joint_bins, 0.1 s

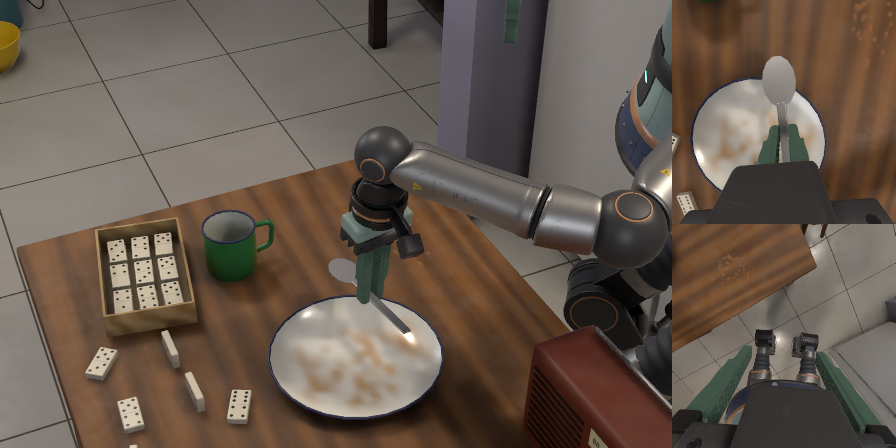R joints 117 6 -83 89 -63 99 -93, 346 34 287, 0 0 -100, 0 -100 0, 80. L joints 65 61 -58 80 80 -92 -33, 492 411 75, 7 -8 -99, -74 -67 0, 10. Torso joints 259. Camera 332 1466 1007, 15 -78 -61, -98 -18 -1

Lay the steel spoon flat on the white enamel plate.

128 128 128 128 128 128 128 255 129 130 125 118 129 132 117 1 128
